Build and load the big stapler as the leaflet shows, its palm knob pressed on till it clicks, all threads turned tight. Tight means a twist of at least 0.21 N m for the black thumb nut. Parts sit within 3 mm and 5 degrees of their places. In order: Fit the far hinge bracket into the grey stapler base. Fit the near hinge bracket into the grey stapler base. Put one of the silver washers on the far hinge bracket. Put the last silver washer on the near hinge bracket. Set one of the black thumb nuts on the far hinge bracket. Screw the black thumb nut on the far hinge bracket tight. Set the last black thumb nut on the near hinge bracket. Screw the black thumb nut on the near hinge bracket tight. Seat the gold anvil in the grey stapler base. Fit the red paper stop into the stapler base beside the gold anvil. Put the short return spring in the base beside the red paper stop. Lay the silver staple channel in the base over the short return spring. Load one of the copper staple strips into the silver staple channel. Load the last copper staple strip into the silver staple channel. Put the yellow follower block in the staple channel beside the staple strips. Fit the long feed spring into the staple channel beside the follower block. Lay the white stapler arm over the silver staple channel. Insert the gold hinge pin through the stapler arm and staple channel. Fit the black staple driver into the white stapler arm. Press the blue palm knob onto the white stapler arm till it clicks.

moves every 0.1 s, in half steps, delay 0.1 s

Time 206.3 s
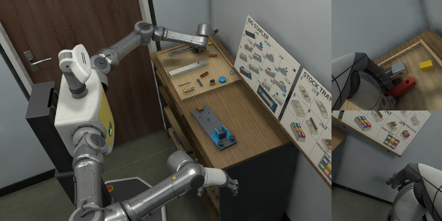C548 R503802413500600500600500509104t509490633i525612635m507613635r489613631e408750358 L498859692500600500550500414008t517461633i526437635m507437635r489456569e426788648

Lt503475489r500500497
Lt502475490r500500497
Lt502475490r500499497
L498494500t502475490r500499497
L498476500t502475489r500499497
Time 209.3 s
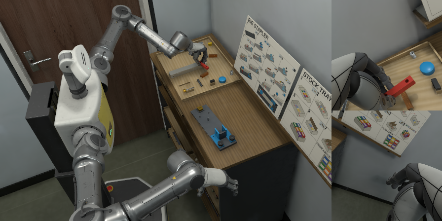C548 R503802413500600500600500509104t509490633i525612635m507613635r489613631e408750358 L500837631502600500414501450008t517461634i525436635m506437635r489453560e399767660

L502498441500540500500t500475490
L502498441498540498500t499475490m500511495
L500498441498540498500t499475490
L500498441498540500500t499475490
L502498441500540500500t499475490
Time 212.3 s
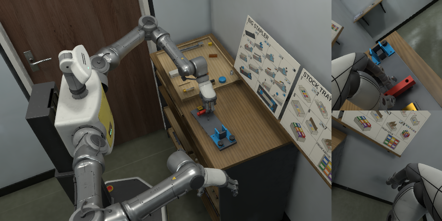C548 R503802413500600500600500509104t509490633i525612635m507613635r489613631e408750358 L503852560500600497459503591008t517461634i525436635m506437635r489453560e434777644

Lt497475490
Lt497475490
L496498503t497475490
Lt497475490
Lt497475490
L498500502t497475490
Lt497475489
Lt497475489
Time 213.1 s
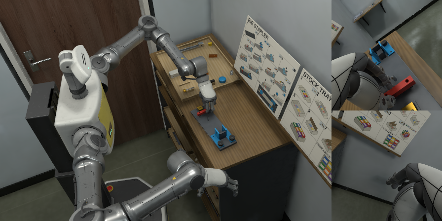C548 R503802413500600500600500509104t509490633i525612635m507613635r489613631e408750358 L503852561500600497459503591008t517461634i525436635m506437635r489453560e434777644

L498500500t497475490
L500504500500502502500t496476490
L500508498t496476490
L500506498t496476490
L498504498t496476490
L500502500t496476490
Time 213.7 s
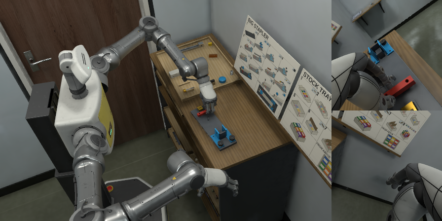C548 R503802413500600500600500509104t509490633i525612635m507613635r489613631e408750358 L504854561498600497460502592008t517461634i525436635m506437635r489453560e435778643

L498502500t496476490i499513495
L498504500t496476490
L496506501t496476490
L498508502t496476490
L496508503t496476490
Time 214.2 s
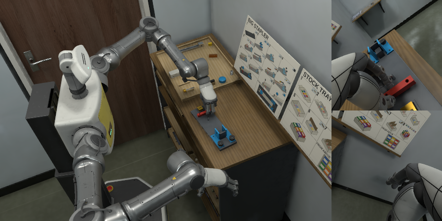C548 R503802413500600500600500509104t509490633i525612635m507613635r489613631e408750358 L504855560499600497460502592008t517461634i526437635m507437635r489453560e435779643

L496506503t496476490
L496506503t496476490
Lt496476490
Lt496476490
Lt496476490
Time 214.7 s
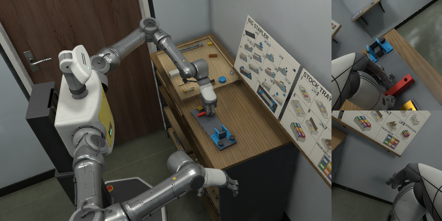C548 R503802413500600500600500509104t509490633i525612635m507613635r489613631e408750358 L504856560498600497460502592008t517461633i526436635m507437635r489453560e435780643

Lt496476490
L496500503t497487496i498506498m500506498
L498500502t500501500i500501500m500501500
Li501500500m500499500
L498496500i501500500
Lt500500499i500499500m500499500
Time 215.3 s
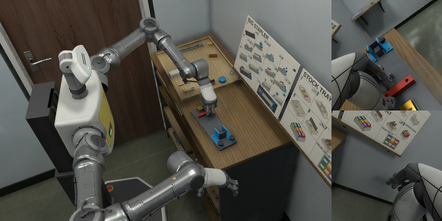C548 R503802413500600500600500509104t509490633i525612635m507613635r489613631e408750358 L504856560498600497460502592012t516463634i527435635m507435635r489453560e435780643

Lm500499500
Lt499504500i499495500m500495500
Lt499506501i499494500r500502505
Lt499505501i499496500
L498484502i499500500r500501506
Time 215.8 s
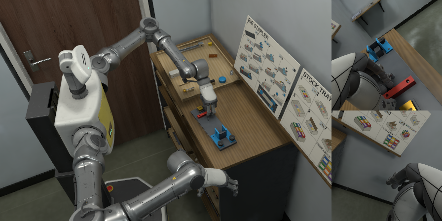C548 R503802413500600500600500509104t509490633i525612635m507613635r489613631e408750358 L504856560499600497460502592022t515468634i526429635m507430635r489455564e435779643

L498458502i500501500r500501506e502472500
L503434516502500498500
L511422537503504495500r500501503
L519432562503506493500r500501502
L527452583503508491500
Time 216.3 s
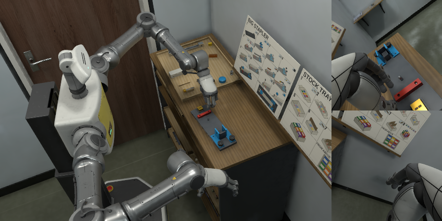C548 R503802413500600500600500509104t509490633i525612635m507613635r489613631e408750358 L506841567502600499462502593023t515469634i526430635m507430635r489456571e432771646

L532474598504508491500
L533488604504508491500
L533496604504508491500
L533498602504506491500e493506505
L533500602504506491500e498504500
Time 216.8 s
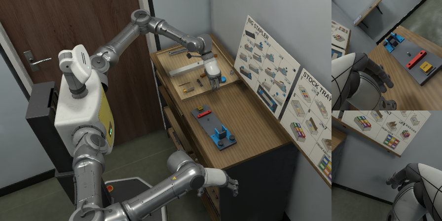C548 R503802413500600500600500509104t509490633i525612635m507613635r489613631e408750358 L515838593510600501469502595023t515469634i526430635m507430635r489457571e426771649

Re506506501 L535498601504508491500
L535500601504508491500
L537494603504508489500
L533504604504506491500
L535500601504506491500
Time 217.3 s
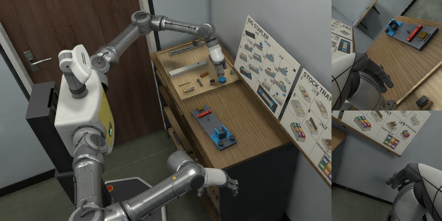C548 R503802413500600500600500509104t509490633i525612635m507613635r489613631e408750358 L525838619518598503475501597023t515469634i526430635m507430635r489457571e428773648

L540502598506506491500
L546508595506508489500
L555520571504506491500
L565536535503504493500
L562544503
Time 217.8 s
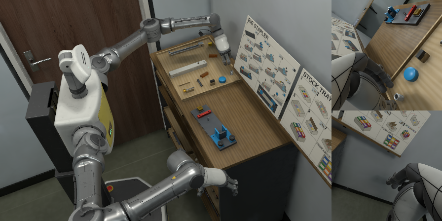C548 R503802413500600500600500509104t509490633i525612635m507613635r489613631e408750358 L539842639526597503481502598023t515469634i526430635m507430635r489457571e443781636

L547536492506500497500
L524524488504498499500
L504512491
L495504495
hold
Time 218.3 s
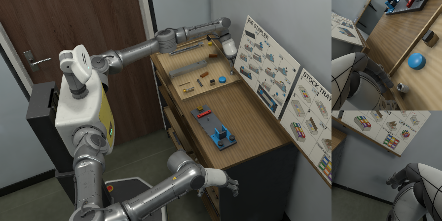C548 R503802413500600500600500509104t509490633i525612635m507613635r489613631e407749358 L546849638526596505481501598023t515469634i526430635m507430635r489457571e457783620

hold
hold
L490500488t500501500i500498500m500498500
L480508477t499503500i500497500m500496500
L471524477500502500500i500497500
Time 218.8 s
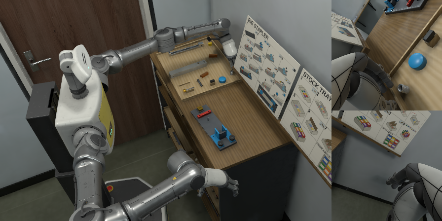C548 R503802413500600500600500509104t509490633i525612635m507613635r489613631e408749358 L545850636526597506480499598026t515470634i526428635m507428635r489457571e451785628

L476534480
L488536488498500500500
L495528493
L497516496
hold
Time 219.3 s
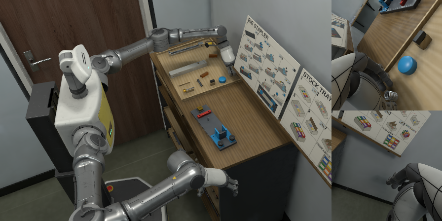C548 R503802413500600500600500509104t509490633i525612635m507613635r489613631e408750358 L542857633525597505481500598030t515472634i526427635m507426635r489457571e447789631

L496496501
hold
hold
hold
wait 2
L496496499
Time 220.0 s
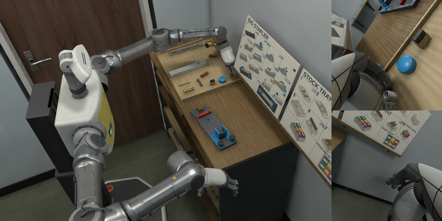C548 R503802413500600500600500509104t509490633i525612635m507613635r489613631e408749358 L542857633525597505481500598030t515472634i526427635m507426635r489457571e447789631

hold
L496498499
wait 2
Lt501495500i500504500m500504500
Lt501494500i500505500m500505500
Li500505500m500505500
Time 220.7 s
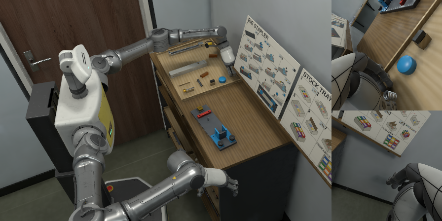C548 R503802413500600500600500509104t509490633i525612635m507613635r489613631e408749358 L542857633525597505481500598023t515469634i526430636m507429636r489457571e447789631

Lt501495500i500506500m500505500
Li500506500m500505500
Lt501496500i500506500m500506500
Lt501496500i500506500m500506500
Lt500501500i499506500m500501500
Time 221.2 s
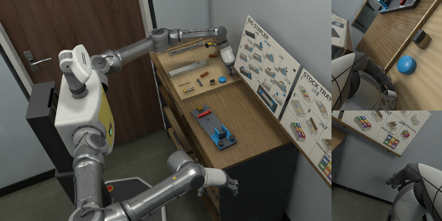C548 R503802413500600500600500509104t509490633i525612635m507613635r489613631e408749358 L542857633525597505481500598011t516464635i526438636m507436636r489457571e447789631

Lt500496499i499502499m500502499
Lt501490497i499503498m500504497r500500498
Lt501487496m500505497r500500497
Lt501488497r500500497
Lt501489497i499505498m500506498r500500497
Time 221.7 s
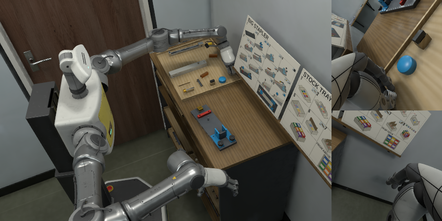C548 R503802413500600500600500509104t509490633i525612635m507613635r489613631e408749358 L542857633525597505481500598009t516463634i526438636m507436635r489457569e447789631

Lt501490497r500500497
Lt501490497r500500497
hold
Lt501490497r500499497
L496486499
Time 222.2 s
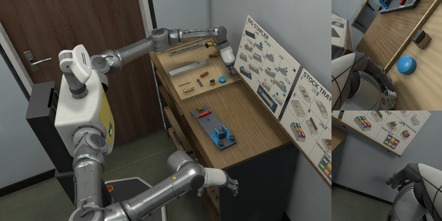C548 R503802413500600500600500509104t509490633i525612635m507613635r489613631e408749358 L542857633525597505481500598009t516463634i526439635m507436636r489456564e447789631

L496466501t501490497r500499497
L490442514
L482424534
L468420528500502500500t501490497r500499499
L456428494500504500500t501490497
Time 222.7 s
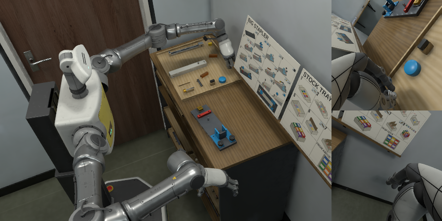C548 R503802413500600500600500509104t509490633i525612635m507613635r489613631e408749358 L538841638526597505482500598009t516463634i526439635m507436636r489455561e443782637

L450448450500508500500t501489496m499507497r499498499
L450472415500508500500t501487496i498506498e447478542
Re508506501 L453490397498508500500t501486496m499508497e460484527
L456498392498508500500t501486496i498507498e471490519
L460498391498510500500t501486496e482490511
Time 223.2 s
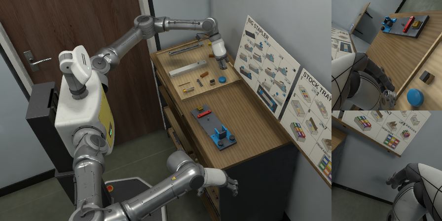C548 R503802413500600500600500509104t509490633i525612635m507613635r489613631e408750358 L527836615526596504488499599008t516462634i526439636m506437636r488453560e429776648

L458502392498510500500t501486495m500508496
L460498391498510500500t501486495
L458500392498508500500t501486495
L460500393498508500500t500486496
L460500393498508500500t500486496e513498494
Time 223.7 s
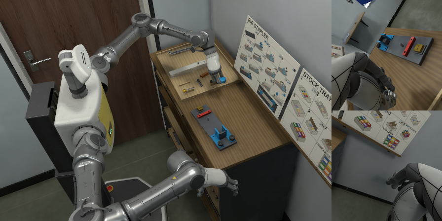C548 R503802413500600500600500509104t509490633i525612635m507613635r489613631e408749358 L518836591526597502495499600008t516462634i526439636m507437635r488453560e427775649

L460498393498510500500t500486496e520498488
L460498393498510500500t500486495e526498485
L459500396498508500500t500486495
L459502396498508500500t500486495
L460512400498508500500t500486496
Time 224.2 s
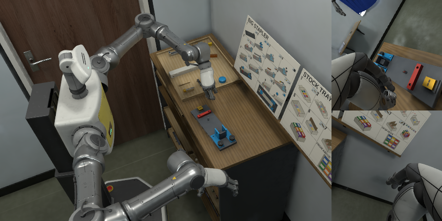C548 R503802413500600500600500509104t509490633i525612635m507613635r489613631e408750358 L508837563526597500502500600008t516462634i525439636m507437635r488453560e433775645

L462526403500508500500t500486496m500507497
L472538426500506500500t500486496
L483546460t500486495
L492542489498502498500t500486495
L496532501t500486495
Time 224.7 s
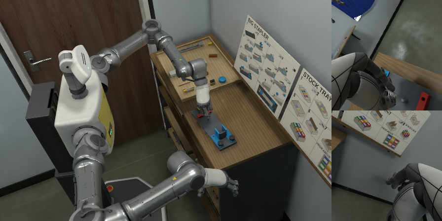C548 R503802413500600500600500509104t509490633i525612635m507613635r489613631e408750358 L502846547525597499507500600008t516462634i525439636m507437635r488453560e439782640

L498518502t500486496
Lt500486496
Lt499486496
Lt499486495i499506498
Lt499486495
